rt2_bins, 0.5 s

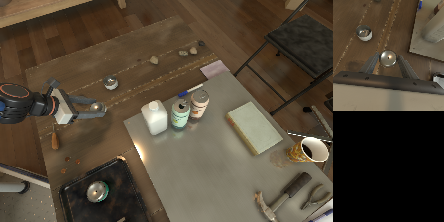R 334 627 53, 35 48 -80, 81 -59 0, 68. Camera 702 411 652, -12 42 -90, 96 28 0

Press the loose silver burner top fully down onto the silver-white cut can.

0 119 198 139 114 136 109 134
